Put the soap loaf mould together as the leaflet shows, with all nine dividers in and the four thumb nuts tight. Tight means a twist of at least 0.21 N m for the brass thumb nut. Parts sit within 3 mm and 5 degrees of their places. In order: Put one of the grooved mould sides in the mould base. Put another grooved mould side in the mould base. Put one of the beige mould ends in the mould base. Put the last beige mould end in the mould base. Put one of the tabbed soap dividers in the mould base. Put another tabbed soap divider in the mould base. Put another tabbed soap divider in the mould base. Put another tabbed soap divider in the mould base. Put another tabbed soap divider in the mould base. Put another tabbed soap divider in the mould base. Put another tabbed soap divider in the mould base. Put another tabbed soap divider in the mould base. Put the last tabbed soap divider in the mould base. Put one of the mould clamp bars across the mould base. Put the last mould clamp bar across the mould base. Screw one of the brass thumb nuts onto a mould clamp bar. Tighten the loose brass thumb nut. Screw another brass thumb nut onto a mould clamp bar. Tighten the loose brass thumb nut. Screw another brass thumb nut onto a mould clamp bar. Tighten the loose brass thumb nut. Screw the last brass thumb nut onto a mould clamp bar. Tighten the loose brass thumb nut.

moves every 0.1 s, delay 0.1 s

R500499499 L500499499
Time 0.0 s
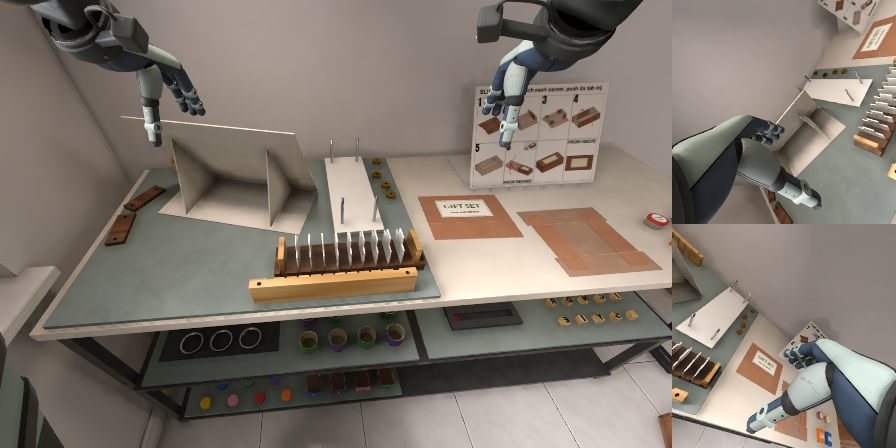C544 R554541344500600500520500598080t513490603i518589604m503590605r489590602e562509253 L446543346501600500480500402080t513510603i518411604m503411605r489410602e460505260 E511543

hold
R500500498i501500500r500491501
Rm501500500r500464495
Ri502500500m502500500r502446473
Rr502456456
Rr502480460
hold
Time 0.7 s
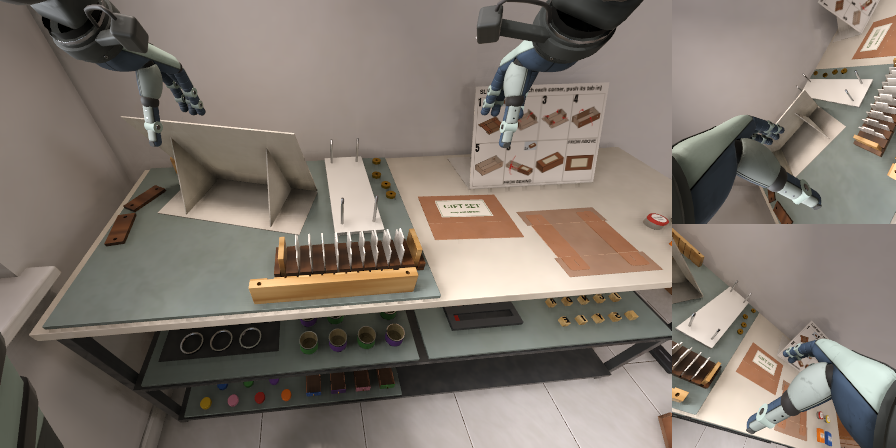C544 R554541344500600500520500598080t513490603i520589604m505590605r491534569e562509253 L446543346501600500480500402080t513510603i518411604m503411605r489410602e460505260 E511543

Rr500500493
Rr500500497
L497504494500502500500
Rr500500499 L492511486500505500500
L486519478500508500500
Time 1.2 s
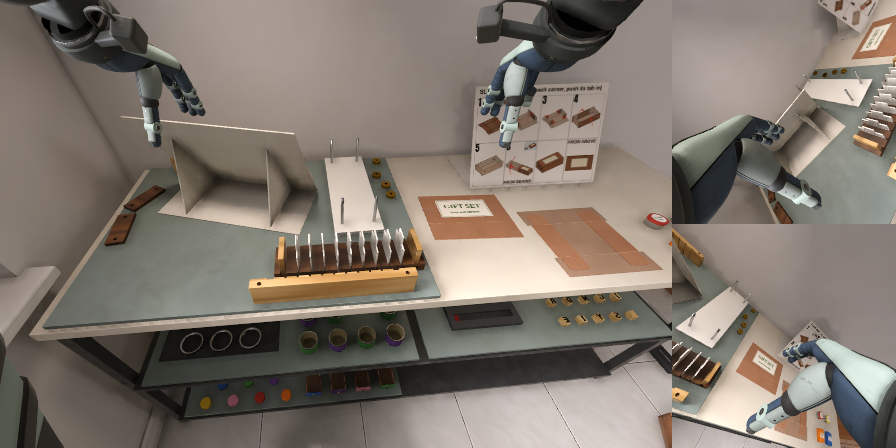C544 R554541344500600500520500598080t513489603i520589604m505590605r491534555e562509253 L445544345501600500478500402080t513510603i518411604m503411605r489410602e460505259 E511543

L482526473500511500500e501500498
L481532472500513500500
L482536475500513501500
L486539479500510501500
L490540484
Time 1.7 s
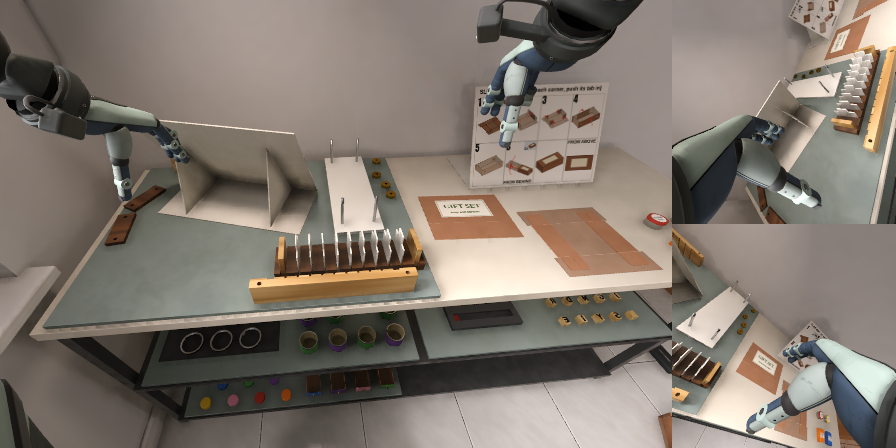C544 R554541344500600500520500598080t513489603i520589604m505590605r491534555e562509253 L436560332500600500459500409080t513510603i518411604m503411605r489410602e460505259 E511543

L494541489
L497540494499500500500
L499535497
L500527498
L500516498
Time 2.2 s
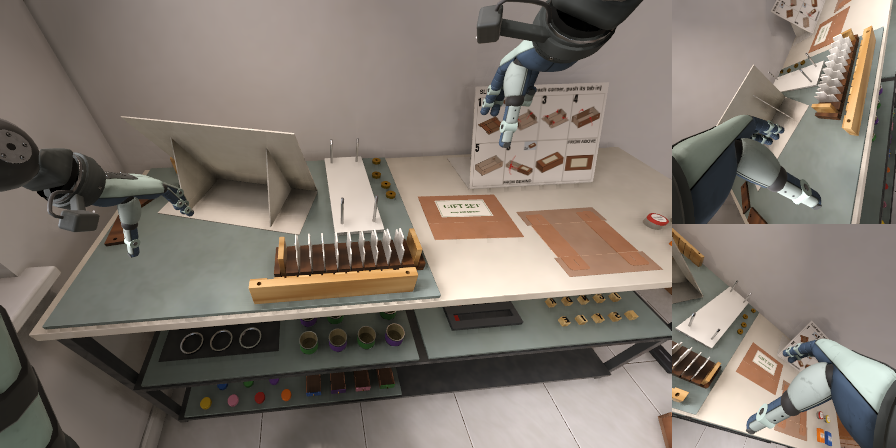C544 R554541344500600500520500598080t513489603i520589604m505590605r491534555e562509253 L433581328500600499457500410080t513510603i518411604m503411605r489410602e460507266 E511543

L500506498
hold
hold
hold
hold
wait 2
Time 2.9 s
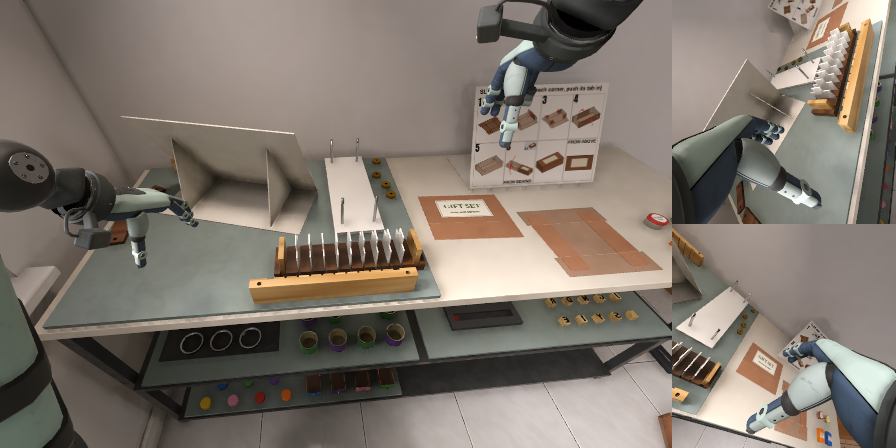C544 R554541344500600500520500598080t513489603i520589604m505590605r491534555e562509253 L433584328500600499457499410080t513510603i518411604m503411605r489410602e460507267 E511543

L501499498
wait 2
L500499499
R500497499 L500497499
R500492499e500493502 L500492499e501494503
R501485499e501485501 L500485499e502486504
R501479499e500479501 L500478499e501480503
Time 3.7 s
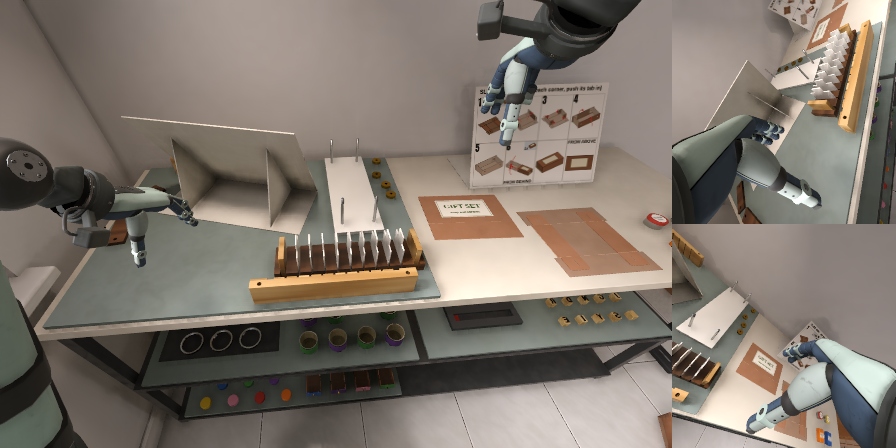C544 R554541344500600500520500598080t513489603i520589604m505590605r491534555e562509253 L433583328500600499457500410080t513510603i518411604m503411605r489410602e461507267 E511543

R501474498e497479502 L501474499e500478499
R500472498e496479502 L501472499e500478498
R500475498e498480502 L501475499e500479500
R500479499e500480502 L500478499e500480501
R501479499e500480502 L500479499e500479502
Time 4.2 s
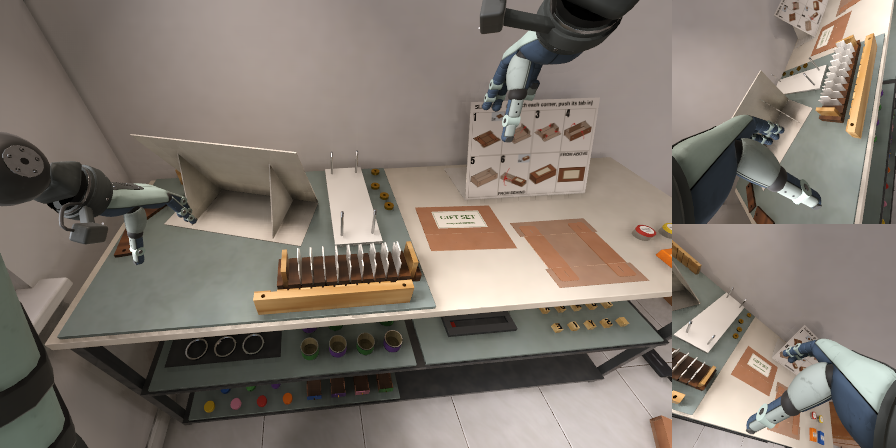C544 R554539344500600500520499598080t513489603i520589604m505590605r491534555e561508253 L433581328500600499457500410080t513510603i518411604m503411605r489410602e461506266 E511543

R501479499e500479502 L500479498e500479502
R500479498e500479501 L501479498e500479501
R500479498e500479501 L501479499e500479501
R501478498e500480502 L500479499e500479502
R501478499e500480502 L500478499e500479502
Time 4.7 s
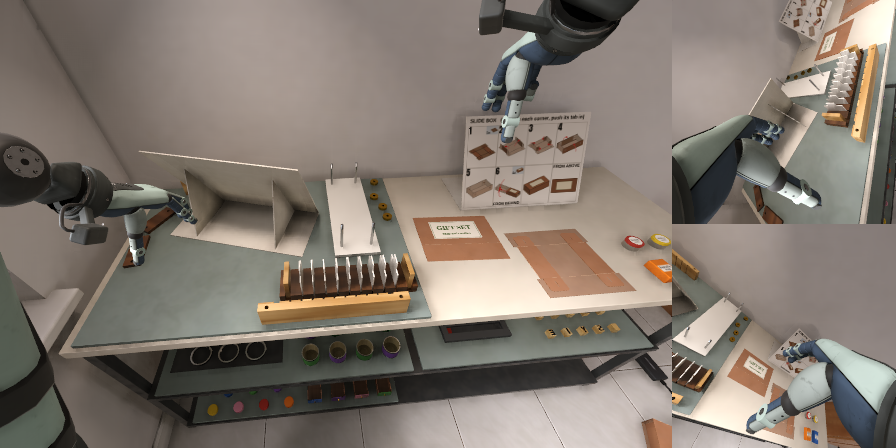C544 R554540344500600500520500598080t513489603i520589604m505590605r491534555e561508253 L433582328500600499457500410080t513510603i518411604m503411605r489410602e461506266 E511543

R500482499e502479501 L500481499e500479503
R500488499e504482501 L501487499e500483504
R500494498
hold
hold
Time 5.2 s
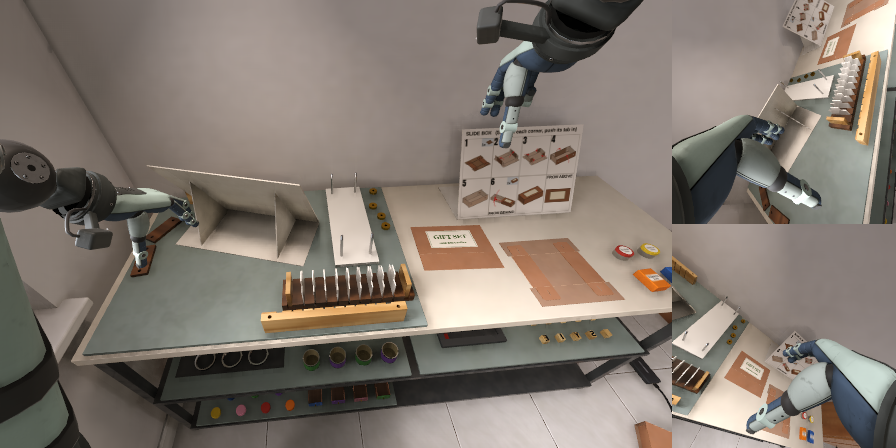C544 R554542344500600500520500598080t513489603i520589604m505590605r491534555e562509253 L433584328500600499457500410080t513510603i518411604m503411605r489410602e461507267 E511543

hold
L500498498
hold
B501500504
B502500511
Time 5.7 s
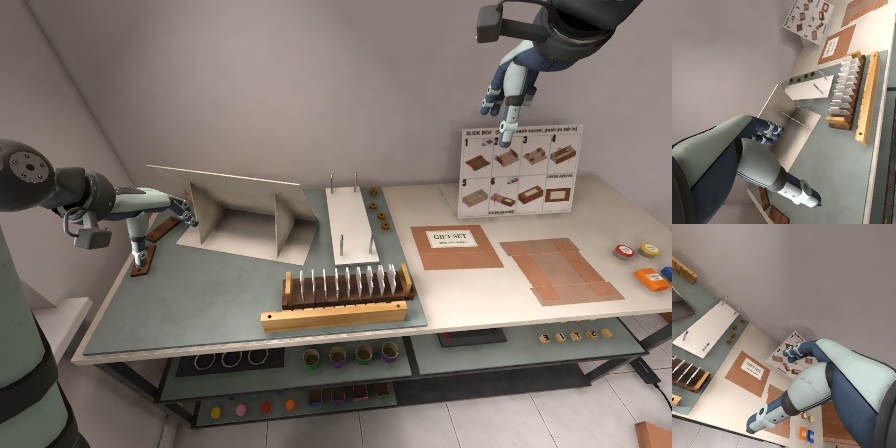C544 R554541344500600500520500598080t513489603i520589604m505590605r491534555e562509253 L433583328500600499457500410080t513510603i518411604m503411605r489410602e461507267 E511543

B504499518
R500500500 B505499525
B506499532
B508498540
B509498545
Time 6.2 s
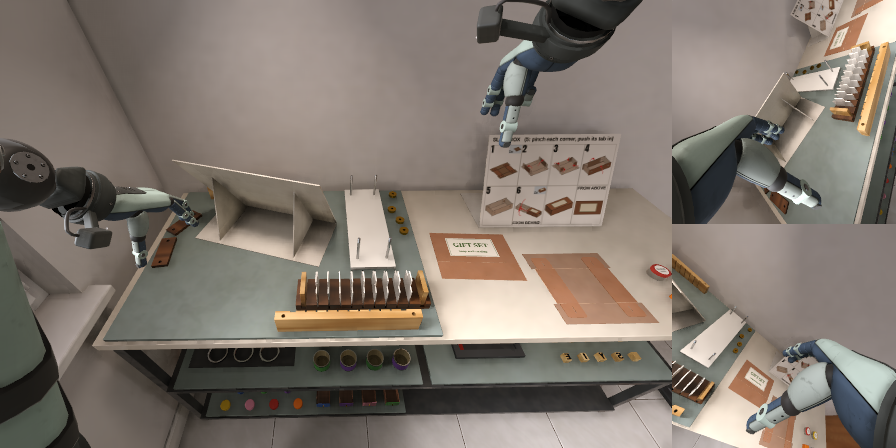C544 R554541344500600500520500598080t513489603i520589604m505590605r491534555e562509251 L433583328500600499457500410080t513510603i518411604m503411605r489410602e461507267 E511543

R500499498 B511498552
B512498557
B513498562
B513498567
B514498573
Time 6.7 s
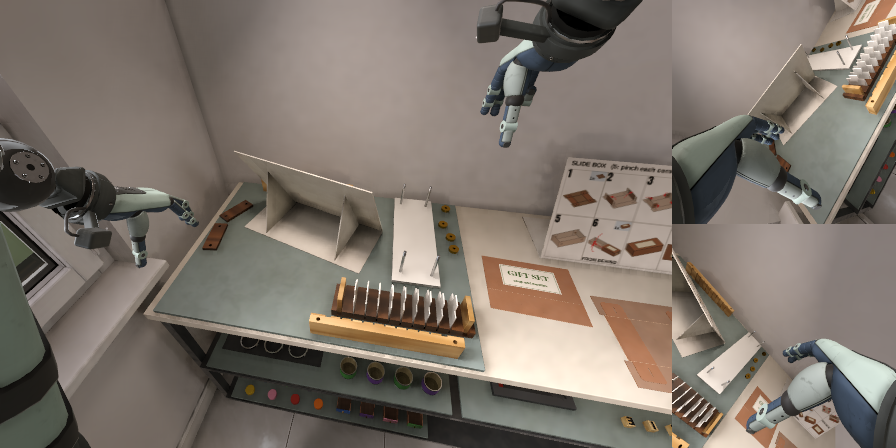C544 R554541344500600500520500598080t513489603i520589604m505590605r491534555e561509253 L433583328500600499457499410080t513510603i518411604m503411605r489410602e460507267 E511543

B515498576
B516497578
B517497582
B517497585
B517498585
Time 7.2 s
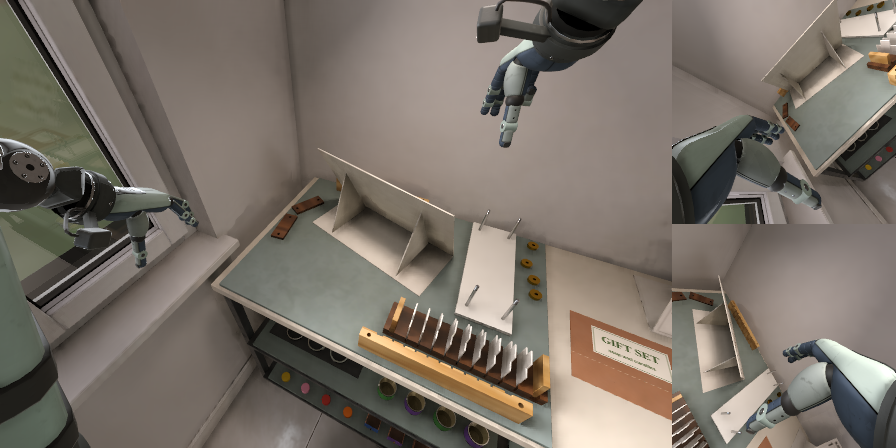C544 R554541344500600500520500598080t513489603i520589604m505590605r491534555e562509250 L433583328500600499457499410080t513510603i518411604m503411605r489410602e462507267 E511543

B518498586
B518498586
B517497586
B517497585
B517497583
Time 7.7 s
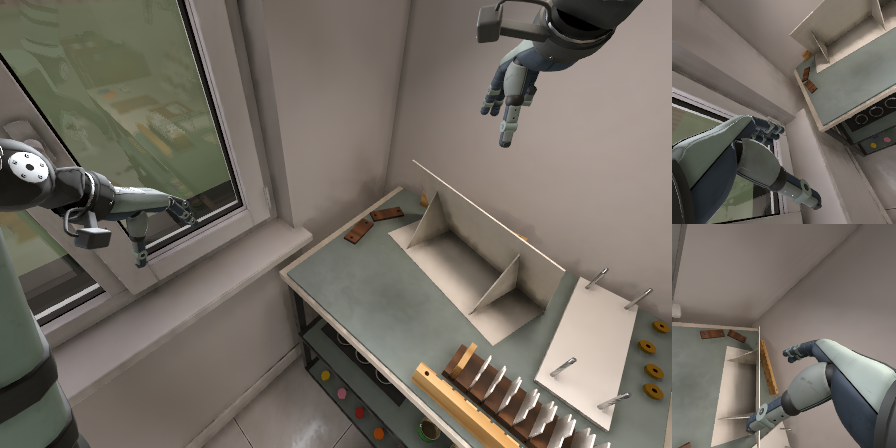C544 R554541344500600500520500598080t513489603i520589604m505590605r491534555e562509252 L433583328500600499457500410080t513510603i518411604m503411605r489410602e461507266 E511543

B516498581
B515498578
B515498575
B515497571
B514498567
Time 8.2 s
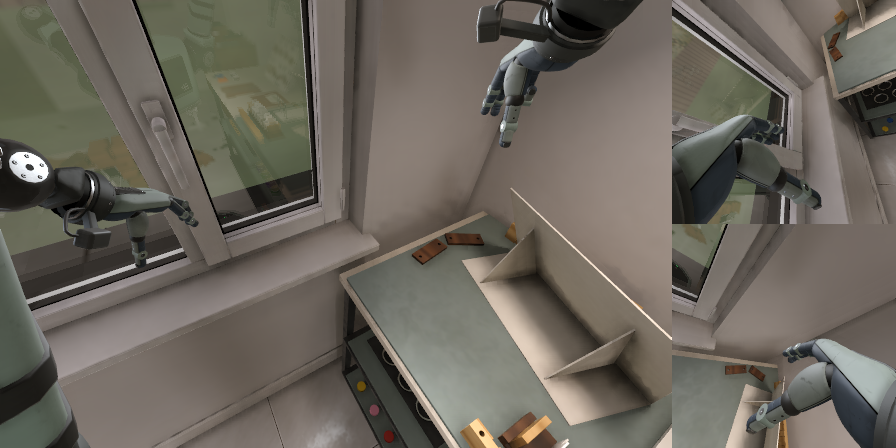C544 R554541344500600500520500598080t513489603i520589604m505590605r491534555e562509252 L433583328500600499457500410080t513510603i518411604m503411605r489410602e461507267 E511543

B512498562
B511498557
B510498550
B509498543
B508499538
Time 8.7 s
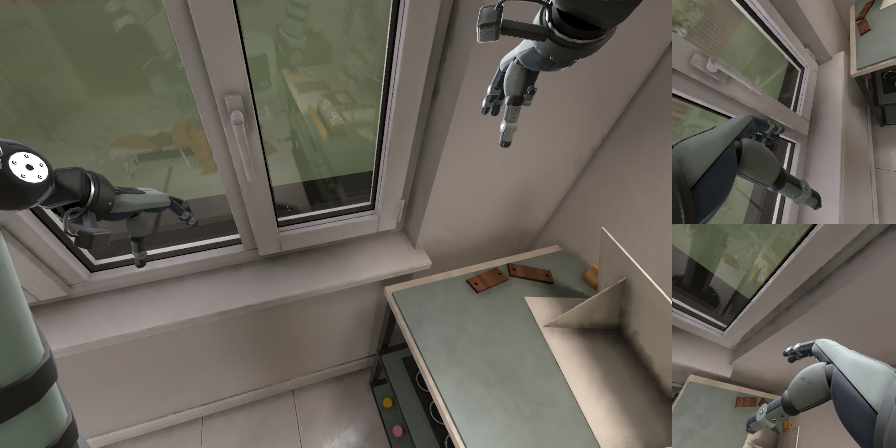C544 R554541344500600500520500598080t513489603i520589604m505590605r491534555e562509252 L433583328500600499457500410080t513510603i518411604m503411605r489410602e461507267 E511543

B506499531
B505499524
B503499516
B502500509
hold
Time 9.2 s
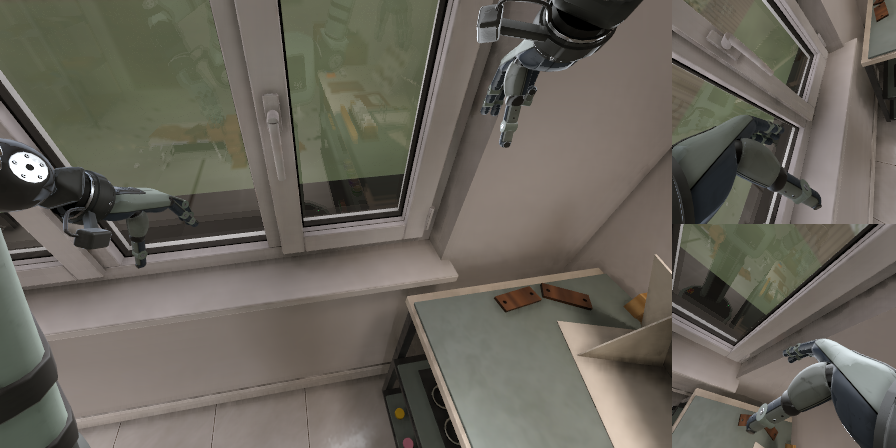C544 R554541344500600500520500598080t513489603i520589604m505590605r491534555e562509252 L433583328500600499457500410080t513510603i518411604m503411605r489410602e461507266 E511543

hold
hold
E494500
E476498
E447496
E414493
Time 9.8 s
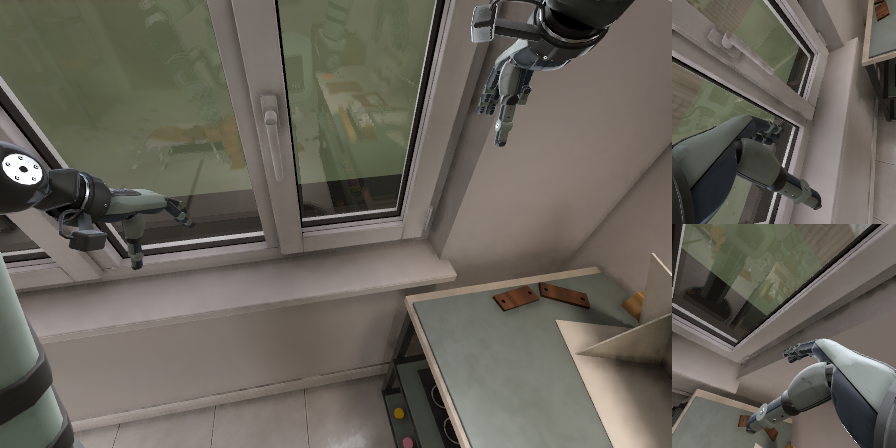C543 R548541346500600500515500599080t513489603i520589604m505590605r491534555e560509256 L428583325500600499462500408080t513510603i518411604m503411605r489410602e459507265 E509543

E383490
E361488
E349488
E348488
E359489
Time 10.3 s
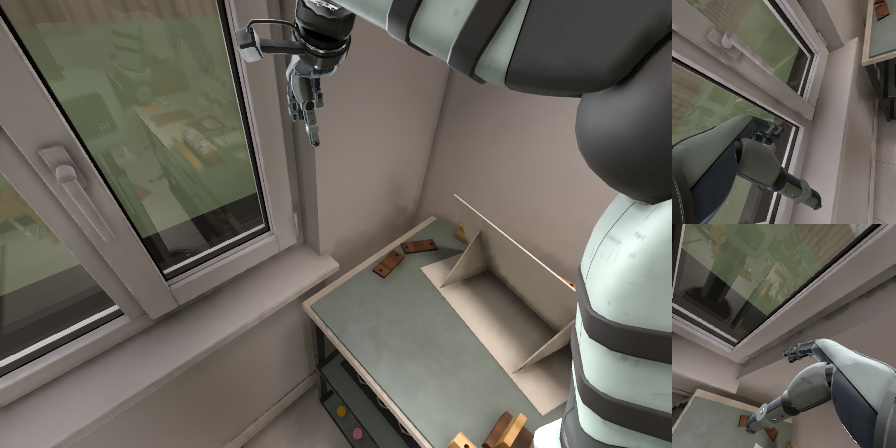C540 R467542351500600500452500588080t513489603i520589604m505590605r491534555e532510286 L385585261500600500526500403080t513510603i518411604m503411605r489410602e445508232 E471540

E381490
E411493
E446496
hold
hold
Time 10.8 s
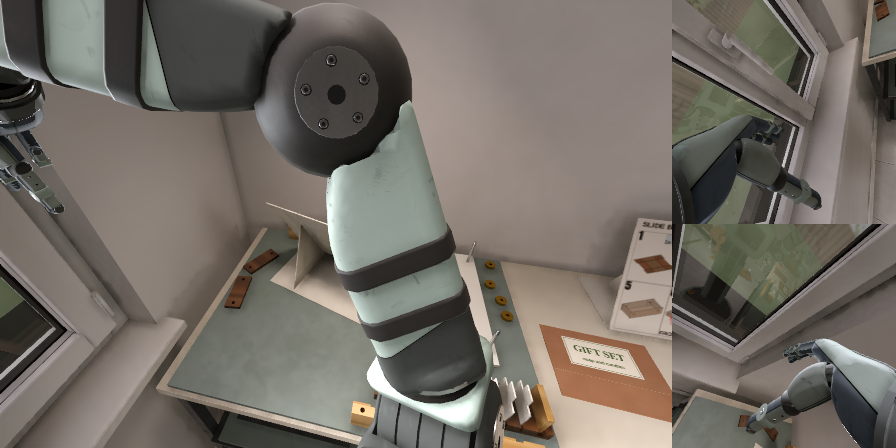C538 R409543317500600500414500551080t513489603i520589604m505590605r491534555e497511294 L384585197501600500571500430080t513510603i518411604m503411605r489410602e451509203 E441538

hold
hold
hold
hold
R508493507500502500500t500502501i500496501m500498500
R515489516500505500500t500505501i500492501m500495500
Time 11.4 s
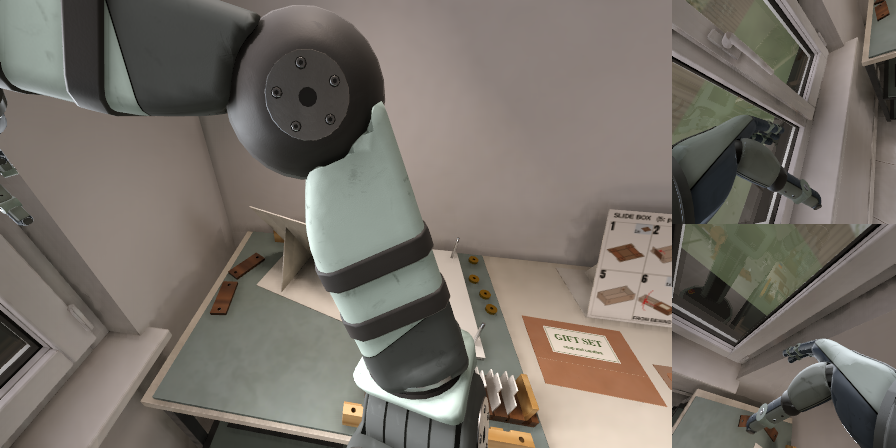C538 R408543316500600500414500550080t513490603i520588605m505589605r491534555e497511294 L385586195501600500573499431080t513510603i518411604m503411605r489410602e452509202 E439538

R524498528500510500500t500508501i500490501m500492500
R531512537500514500500t500510501i500489500m500490500
R535518542500517500500t500510500i500490500m500489500
R535519543500517500500t500511500i500489500m500489500
R534519541500517500500t500511500i500489500m500489500
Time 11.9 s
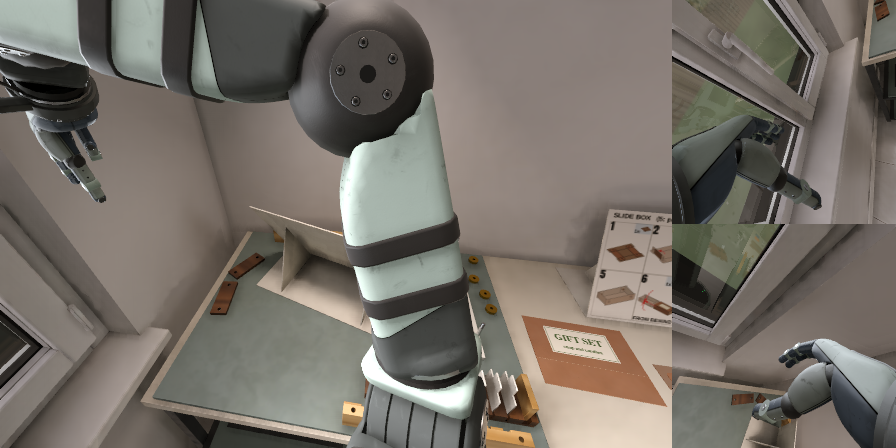C538 R423547335500600500429500570056t513504605i520571606m505575605r491534555e506510301 L384585195501600500573500431080t513510603i518411604m503411605r489410602e451509202 E439538

R534519540500517500500t500511500i500496500m500489500
R534519541500517500500t500504500i500496500m500495500
R534518540500517500500t500503500i500497500m500495500
R534519540500517500500t500503500
R534521540500517499500
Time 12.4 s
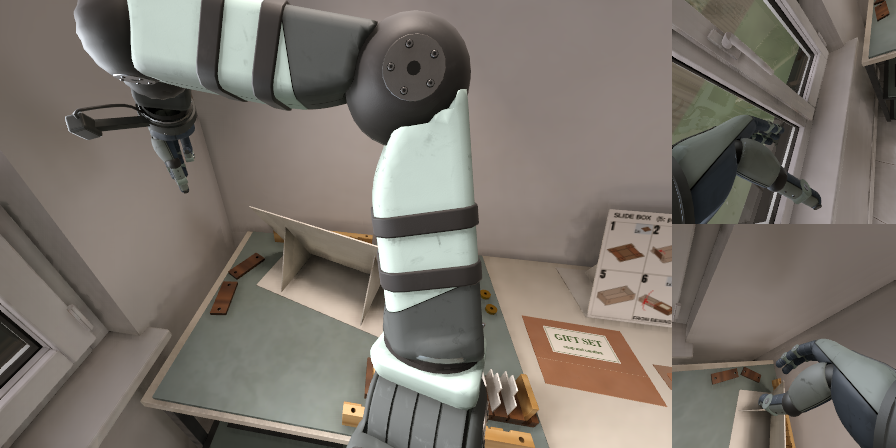C538 R440558357499600500454500589038t513513605i520563606m505564605r491534555e515513310 L384585195501600500573500431080t513510603i518411604m503411605r489410602e451509202 E439538

R534522538501517499500t500506499i500496499m500497499e508510519
R534523537501517500500t500501500i500499500m500499500
R535524536500517500500i500501500
R535525536500517500500t500499500i500502500
R534527534500516500500
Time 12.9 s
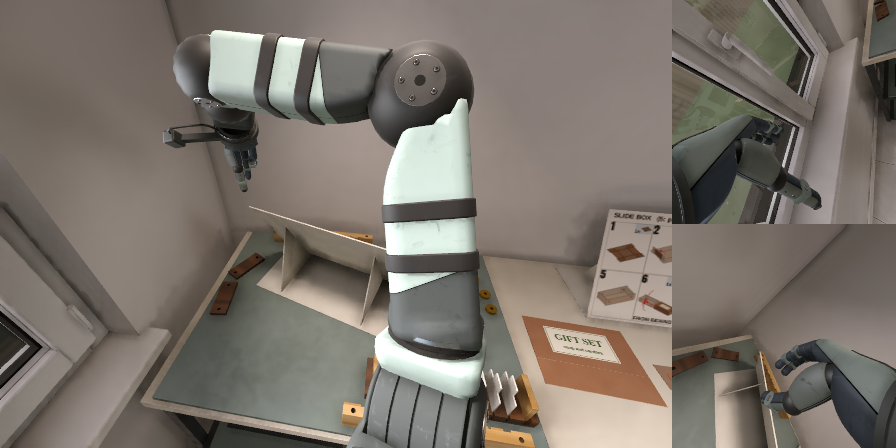C538 R460572379500600500487500599034t513516604i520563605m505562605r491534555e520518319 L384585195501600500573500431080t513510603i518411604m503411605r489410602e451509202 E439538

R535528533500514500500
R535529532501510500500
R534530531501506500500
R534532530500503500500
R534533529500502500500
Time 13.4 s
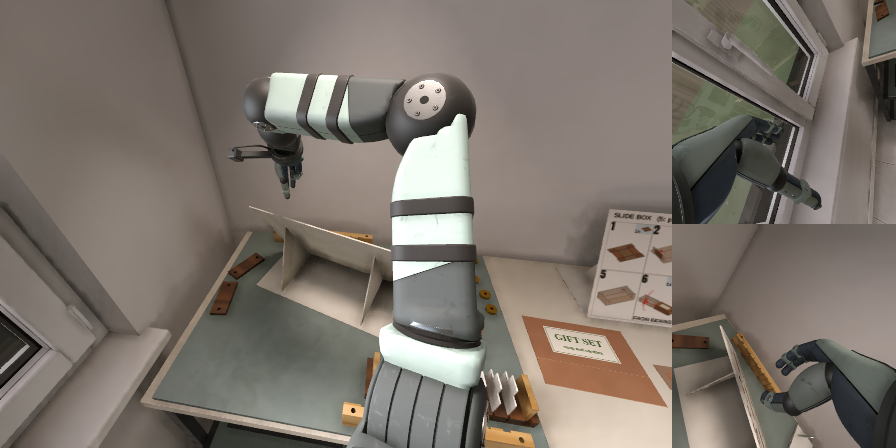C538 R476587395500600500500500600034t513516604i520563605m505562605r491534555e527527329 L384585195501600500573499431080t513510603i518411604m503411605r489410602e451509202 E439538

R534534528501503500500
R534534526501503500500
R533535525501503500500
R533536524501503500500
R533537523500503500500
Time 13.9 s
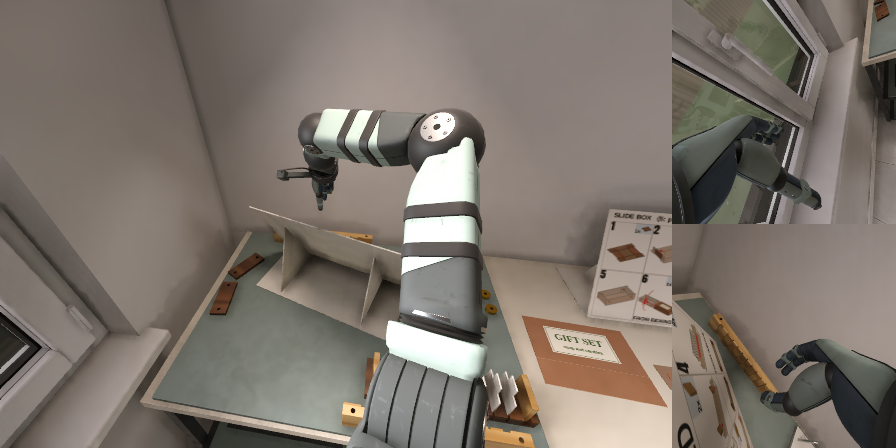C538 R495608411500600500506500600034t513516604i520563605m505562605r491534555e536538337 L384585195501600500573500431080t513510603i518411604m503411605r489410602e451509202 E439538

R533537522500503500500e512528513
R534538523501503500500
R533538523501503500500
R533537522501503500500
R534538522500503500500
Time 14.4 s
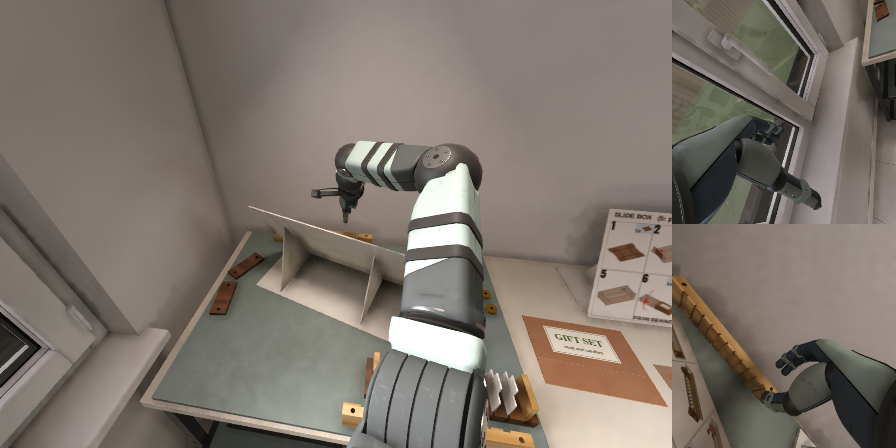C538 R511626423500600500511500599034t513516604i520563605m505562605r491534555e540552342 L384585195501600500573500431080t513510603i518411604m503411605r489410602e451509201 E439538

R533537522500503500500
R530534521501503500500
R523527515
R516520509501501500500
R507509503
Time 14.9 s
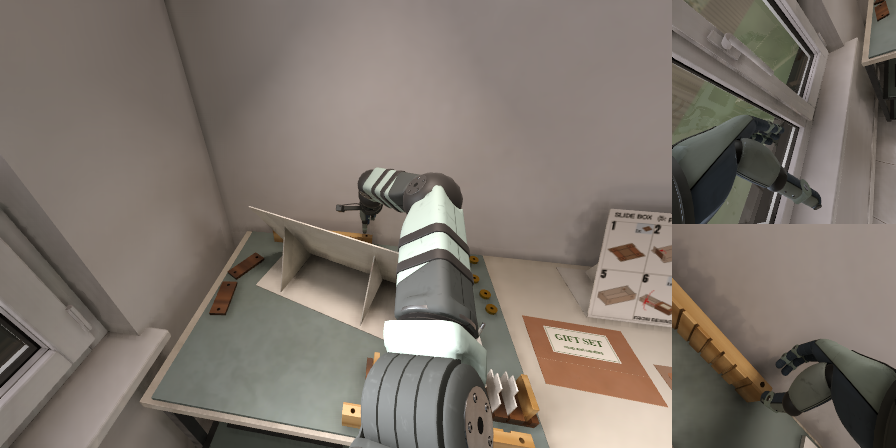C538 R525644433500600500515500599034t513516604i520563605m505562605r491534555e538565346 L384585195501600500573499431080t513510603i518411604m503411605r489410602e451509201 E439538

R503502499
hold
hold
hold
hold
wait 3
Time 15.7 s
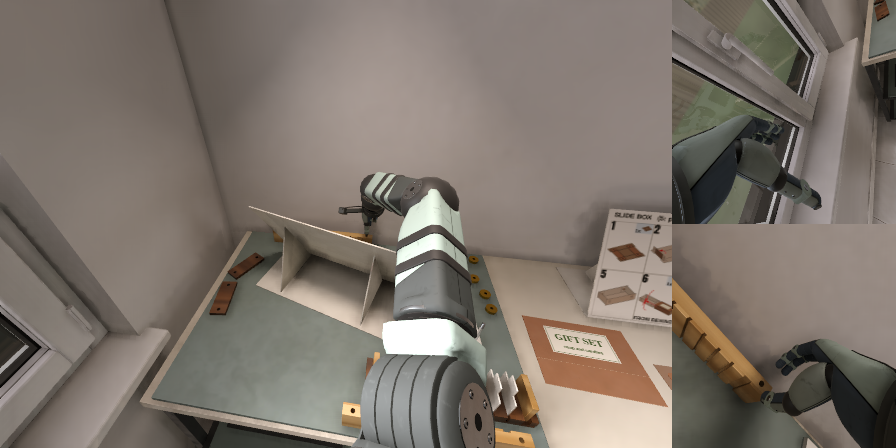C538 R525644433500600500515500599034t513516604i520563605m505562605r491534555e538566347 L384585195501600500573499431080t513510603i518411604m503411605r489410602e451509201 E439538

hold
R500498498
R499497497
hold
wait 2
R498506498
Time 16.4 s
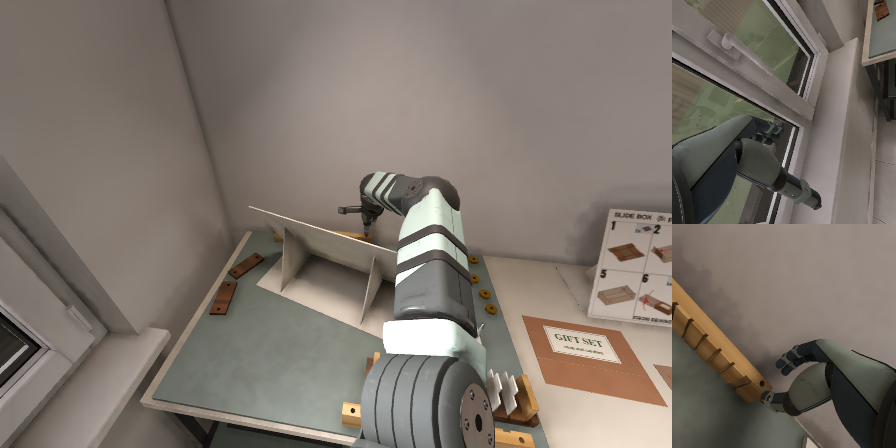C538 R524644433500600500515500599034t513516604i520563605m505562605r491534555e538565347 L384585195501600500573499431080t513510603i518411604m503411605r489410602e451509201 E439538

R497513498500501500500
R497518498500502500500
R497517499
R499517499
R500516498
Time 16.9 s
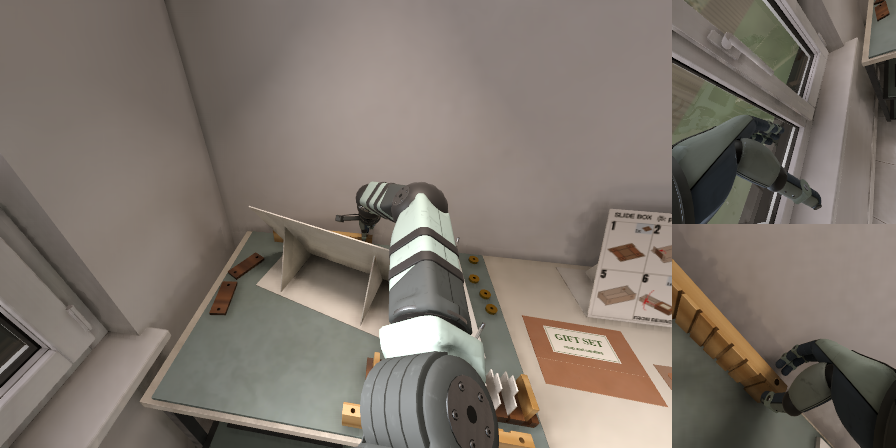C538 R523653433500600500516500599034t513516604i520563605m505562605r491534555e534570348 L384585195501600500573499431080t513510603i518411604m503411605r489410602e451509201 E439538

R501512498
R501507498
hold
R500500498
hold
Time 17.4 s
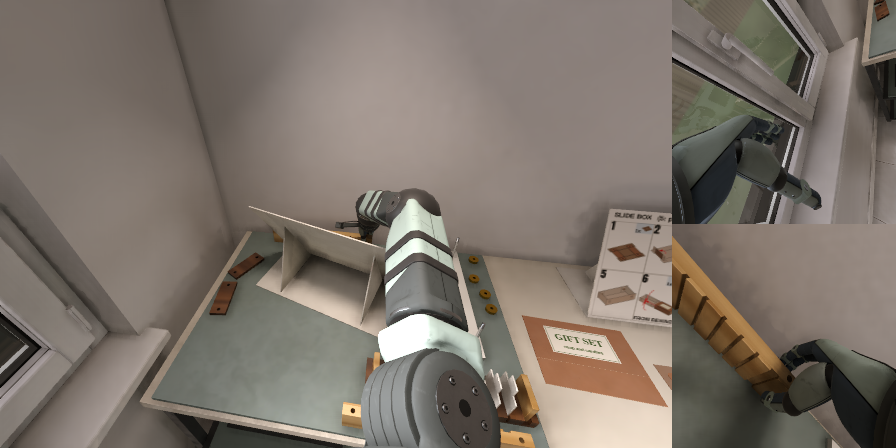C538 R523657433500600500516500599034t513516604i520563605m505562605r491534555e533572349 L384585195501600500573499431080t513510603i518411604m503411605r489410602e451509201 E439538

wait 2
Rt500503500i500497500m500496500
Rt500505500i500496500m500495500
Ri500496500m500495500
Rt500504500i500496500m500495500
Rt500504500i500496500m500500499
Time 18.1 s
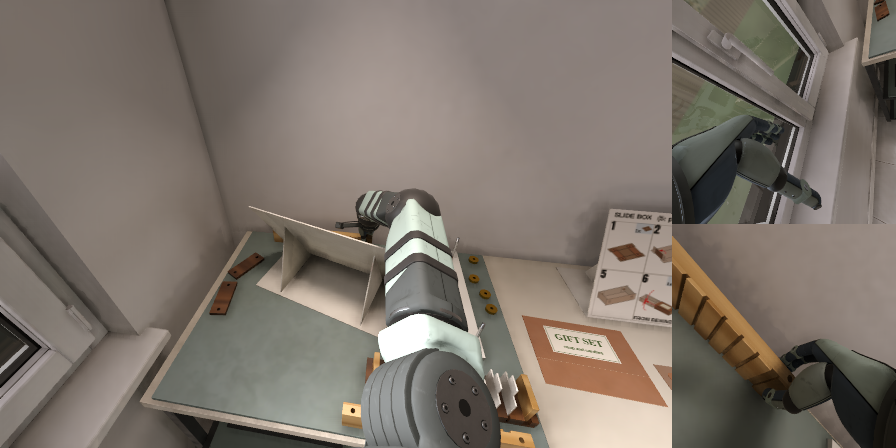C538 R523657433500600500516500599025t513521604i520558605m505558606r491534555e533572349 L384585195501600500573499431080t513510603i518411604m503411605r489410602e451509201 E439538

Ri500496500
Rt500504500i500496500m500502500
Rt500504500i500501500
Rt500499500i500499500
Rt500503499i500497499m500498499
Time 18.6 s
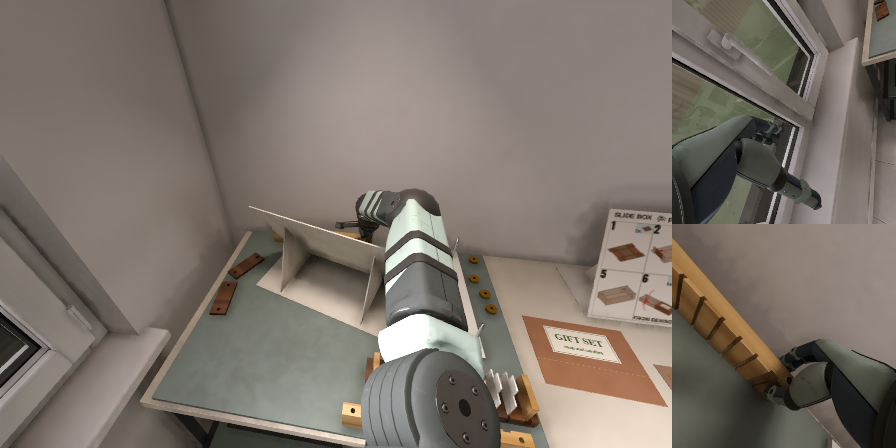C538 R523657433500600500516500599021t513524604i520557606m505559605r491534555e533572349 L384585195501600500573499431080t513510603i518411604m503411605r489410602e451509201 E439538

Rt500508498i499493499m500496499r500500498
Rt501512496i499492498m500494498
Rt501511497r500500497
Ri499492498m500495499
Rr500500498
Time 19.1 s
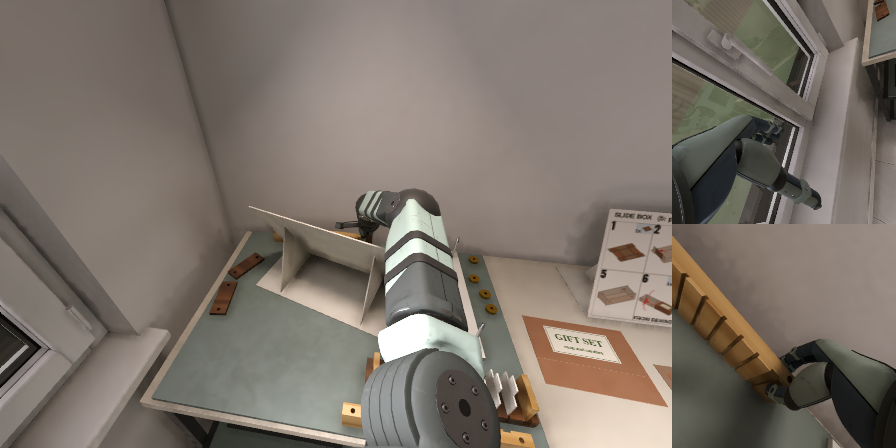C538 R523657432500600500516500599017t513526604i520556605m505556605r491534552e533572349 L384585195501600500573499431080t513510603i518411604m503411605r489410602e451509201 E439538

Rr500500498
Ri499492498r500500498
R506498498
R515498496r500501498
R524498495
R530498494
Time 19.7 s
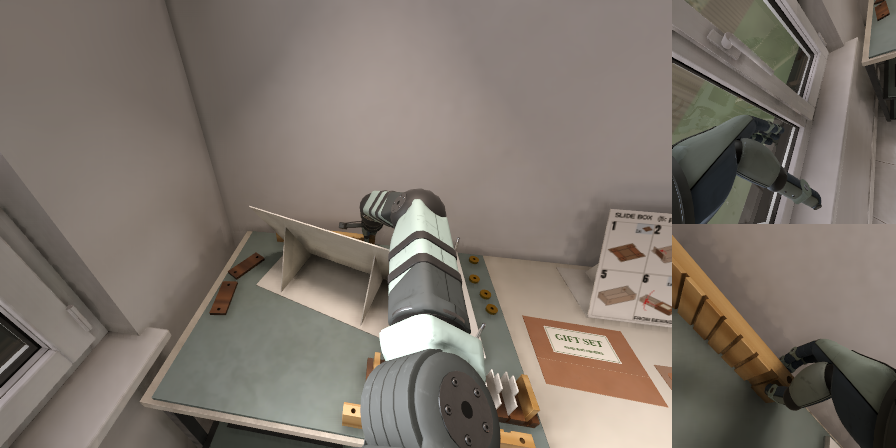C538 R528657432500600500516500599017t514526604i520556606m505556605r491534549e538572348 L384585195501600500573499431080t513510603i518411604m503411605r489410602e451509201 E439538

R532498493t500511497r500501498
R530498493
R528498493
R529499493e513497495
R530499492e505491498
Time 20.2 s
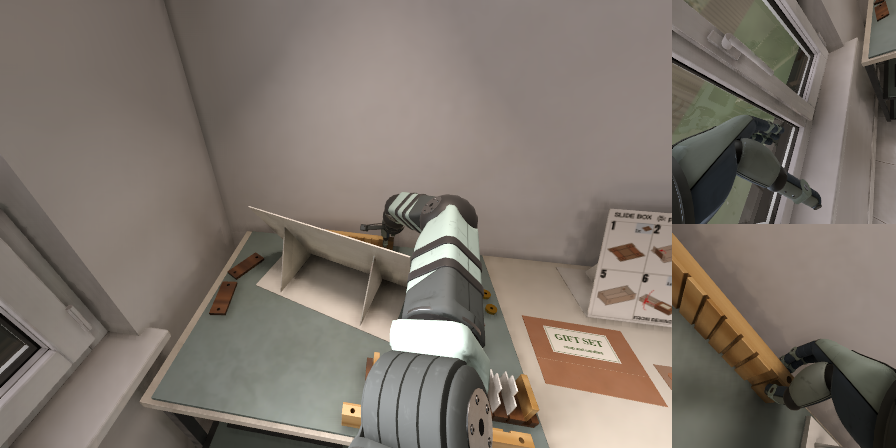C538 R543657430500600500516500599017t514526604i520556606m505556605r491535547e548573345 L384585195501600500573499431080t513510603i518411604m503411605r489410602e451509201 E439538

R532499492e499488499
R530499492e499491499
R526499493e499495500
R518499495e499498500
R510499497
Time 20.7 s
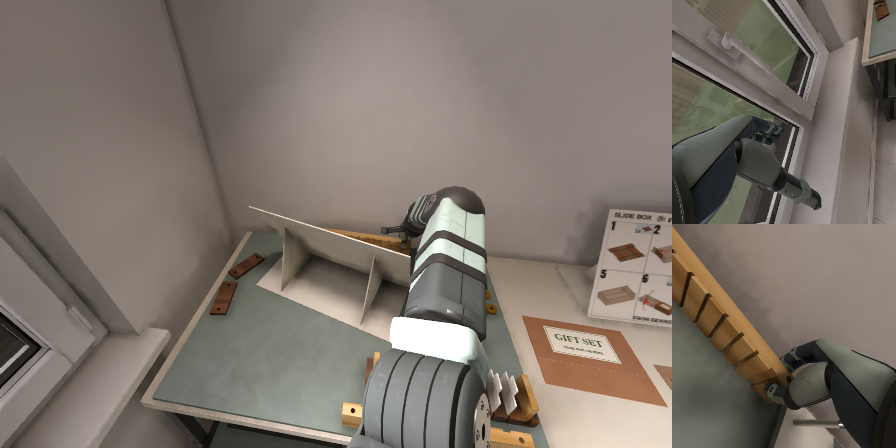C538 R556657427500600500516500599017t514526604i520556606m505556605r491535547e548568344 L384585195501600500573500431080t513510603i518411604m503411605r489410602e451509201 E439538

hold
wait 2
Rt499505499i500496499m500498499
R501498498t500499500i500499500m500499500
Ri500501500m500501500
Rm500501500
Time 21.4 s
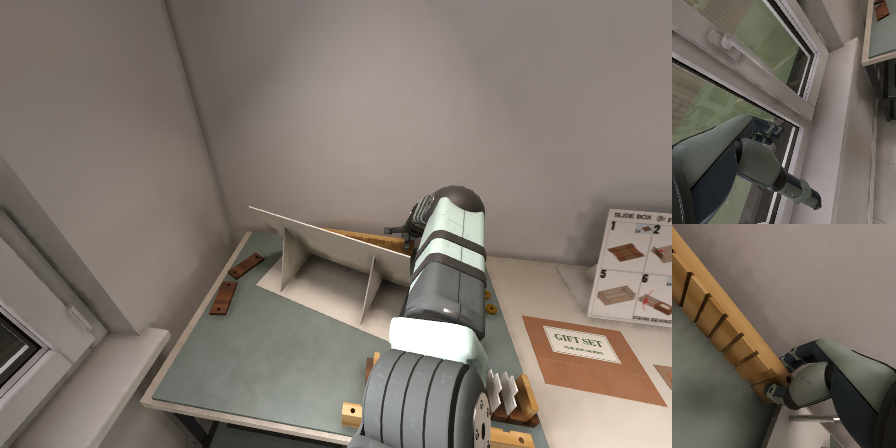C538 R557657427500600500517500599020t514524604i520557606m505557605r491535547e548568344 L384585195501600500573499431080t513510603i518411604m503411605r489410602e451509201 E439538

Rt500499500i500501500m500502500
Ri500501500
Rt500495500i500505500m500505500
Rt499493500i500506500m500505500r500499504
Ri500504500r500498505
Rt499496500r500498505
Rr500500505
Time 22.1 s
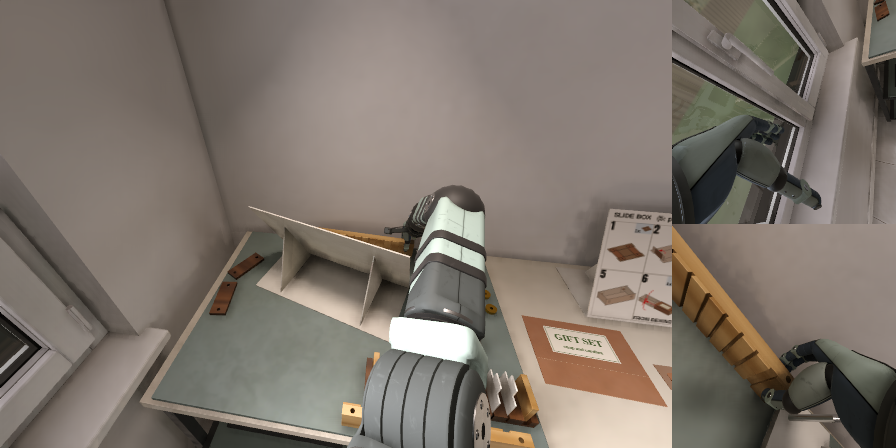C538 R557657427500600500516500599033t514517604i520563606m506562605r491534551e548568344 L384585195501600500573499431080t513510603i518411604m503411605r489410602e451509201 E439538

Rt499499500
hold
Rr500500501e497500501
hold
hold
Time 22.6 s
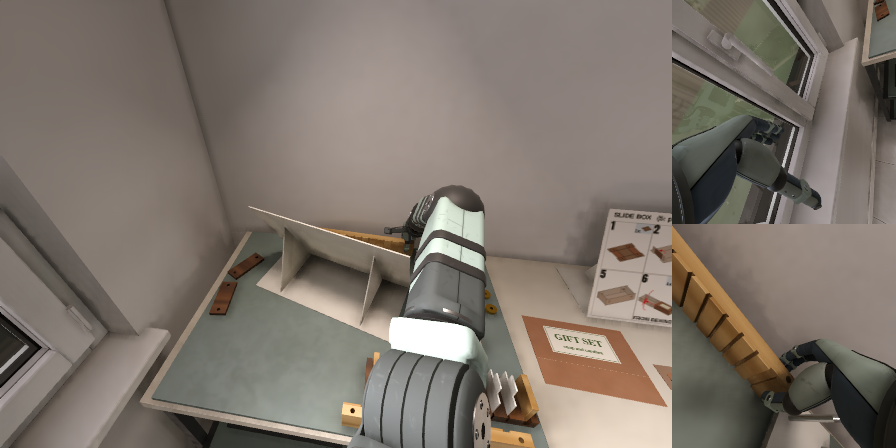C538 R557657427500600500516500599034t513516604i520563606m506563605r491534555e547568345 L384585195501600500573499431080t513510603i518411604m503411605r489410602e450509201 E439538

R498493499
R495482500
R485479501
R470486504
R459494506
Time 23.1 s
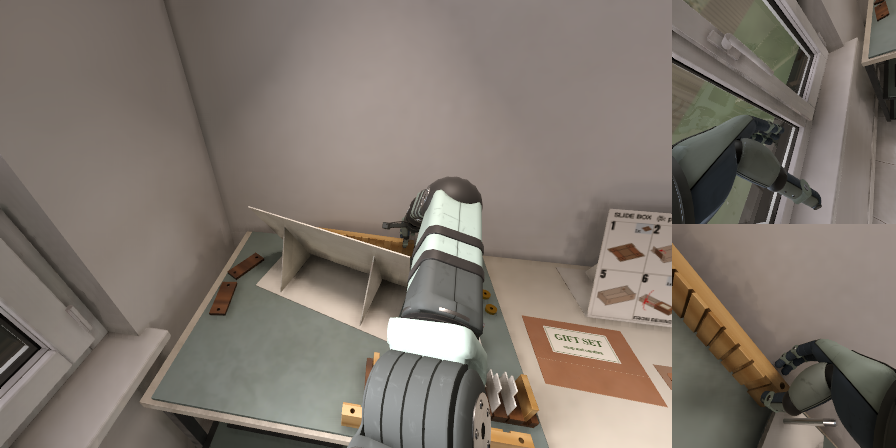C538 R552651428500600501516499599034t513516604i520563606m506563605r491534555e543563345 L384585195500600500573500431080t513510603i518411604m503411605r489410602e450509201 E439538

R457497507
R456498507
R456498507
R460498505
R468498504
